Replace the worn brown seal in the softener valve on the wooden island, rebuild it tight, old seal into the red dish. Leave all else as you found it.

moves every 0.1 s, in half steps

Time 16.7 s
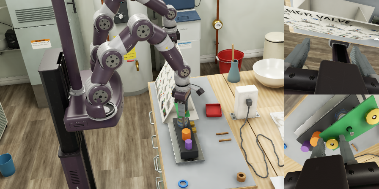C532 R520738577499600500550500587035e480625568 L515706666499600500506500400094e457612656

R497498500500614500500
R497498500500614500500
R497498500500614500500
R499498498500614500500
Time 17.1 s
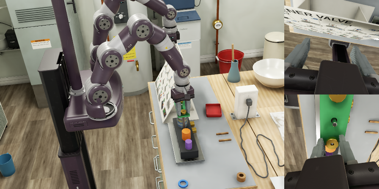C532 R520738577500600500598500522035e480624568 L515706666499600500506500400094e457612656

R499498498500614500500
R497500500501614502500
R497500500501614502500
R497498500500614500500
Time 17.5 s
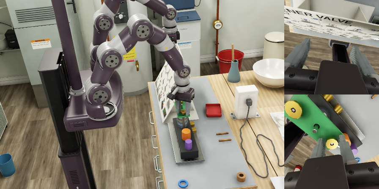C532 R520738577500600500581500442035e480625568 L515706666499600500506500400094e457612656

R497498500500612500500
R497498500500614500500
R499498498501614502500
R499498498501614502500
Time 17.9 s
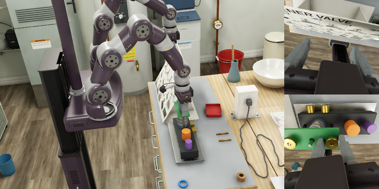C532 R520738577500600500512500401035e480625568 L515706666499600500506500400094e457612656

R499500498500614500500
R497498500500614500500
R497498500502614499500
R497498500502614499500
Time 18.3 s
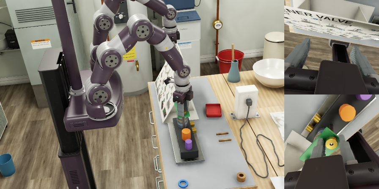C532 R520738577500600500435500424035e480625568 L515706666499600500506500400094e457612656

R499498498500614500500
R499498498501614502500
R498498501500614500500
R497498500500614500500
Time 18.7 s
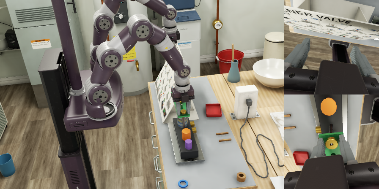C532 R520738577500600500400500497035e480625568 L515706666499600500506500400094e457612656

R497498500500614500500
R497498500500614500500
R499500498500606500500
R499500498502570499500
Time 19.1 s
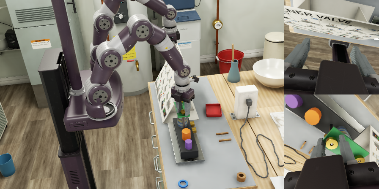C532 R520738577500600500422500563035e480625568 L515706666499600500506500400094e457612656

R497498500500530500488
R497498500500504500500
R497498500500488500500
R497498500500448500500
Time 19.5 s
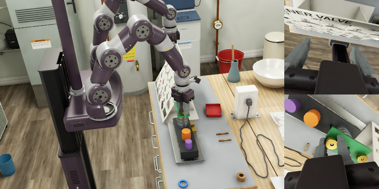C532 R520738577500600500429500570026e480625568 L515706666499600500506500400094e457612656

R497498500500408500496
R497498500499388498500
R497498500499386498500
R497498500500386500500
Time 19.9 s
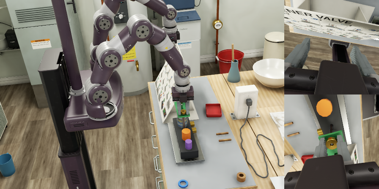C532 R520738577500600500400500494026e480625568 L515706666499600500506500400094e457612656

R497498500500386500500
R497498500500386500500
R497498500500386500500
R497498500500386500500
